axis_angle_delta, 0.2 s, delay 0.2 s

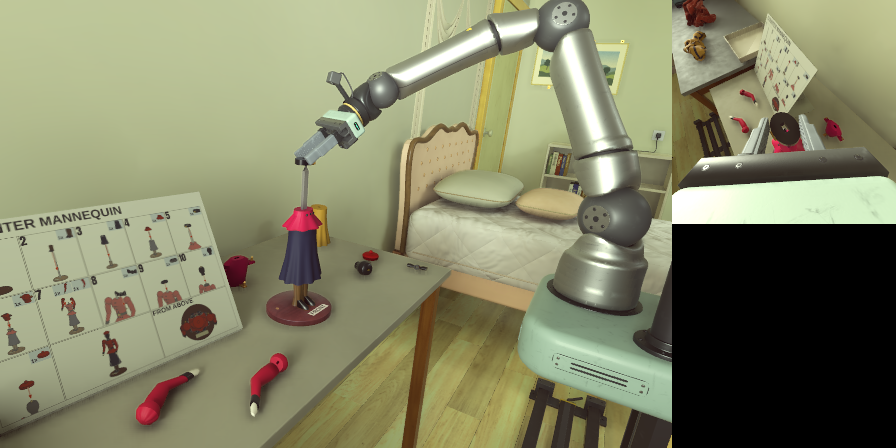R 602 198 356, 38 68 -63, 87 -49 0, 42. Base. Camera 76 945 487, 49 -82 -29, -85 -53 7

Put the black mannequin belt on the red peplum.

position: 0.0 0.0 -1.8; gripper: 4.1
